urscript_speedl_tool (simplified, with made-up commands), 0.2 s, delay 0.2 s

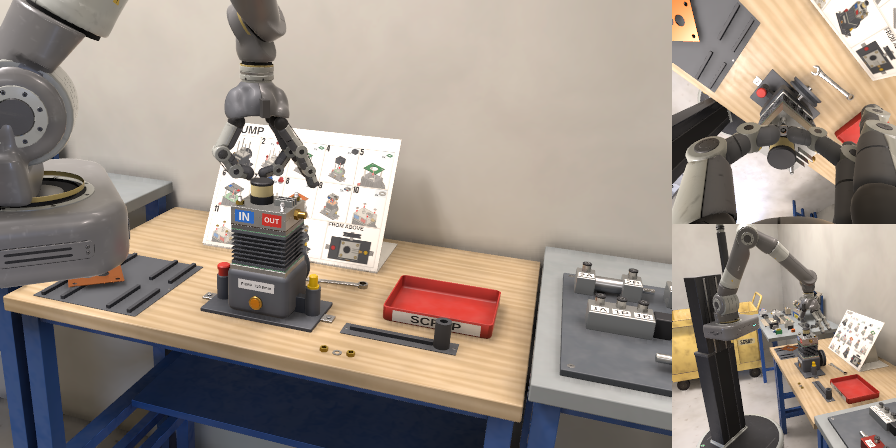R -132 331 1202, 0 100 0, 94 0 35, 7, tips 0 -17 158, 30 107 171, 0 14 160, -30 99 175. Base. Camera 1354, 1 33 95, 100 -4 0

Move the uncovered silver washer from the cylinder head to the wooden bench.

speedl(in_tool([-0.134, 0.061, -0.101, 0.00, 0.00, 0.60]), a=5)
rq_move(255)
set_thumb([0.000, 0.000, 0.000])
set_index([0.000, 0.000, 0.000])
set_middle([0.000, 0.000, 0.000])
set_ring([0.000, 0.000, 0.000])
set_base([0.000, 0.000, 0.00])
